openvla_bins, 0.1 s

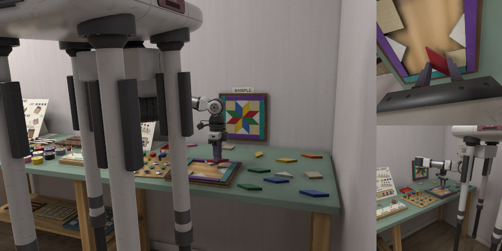R 128 139 1288, 4 98 20, 38 -20 90, 37. Base. Camera 479, -4 -98 -21

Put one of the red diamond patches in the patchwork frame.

127 128 128 128 128 128 76 128 128 128
